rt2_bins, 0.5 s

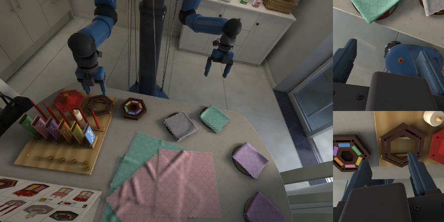R 508 -239 211, 0 0 -100, 0 -100 0, 58. L 365 338 243, 26 0 -97, 0 -100 0, 94. Base. Camera 988 -37 768, -57 15 -81, 5 99 15

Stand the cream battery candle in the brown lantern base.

0 128 128 128 128 128 128 98 128 128 128 128 128 128 0 141 106 152
